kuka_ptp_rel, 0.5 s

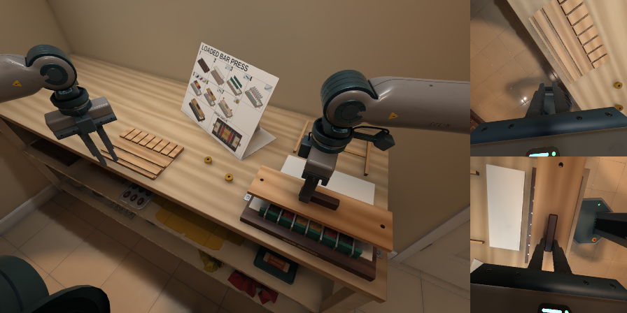R joints 96 26 -91 122 -85 89 16, 470 -54 126, 0 0 -100, -98 17 0, 20. L joints 130 84 -127 122 -86 90 90, 430 490 125, 0 0 -100, 80 -59 0, 20. Torso joints 696. Base. Camera 132 26 562, 67 20 -72, 29 -96 0

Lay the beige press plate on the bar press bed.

R: PTP_REL {A1 -0.80, A2 0.13, A3 -0.50, A4 0.09, A5 -1.03, A6 -0.36, A7 -0.26}
R: GRIP(0.0)
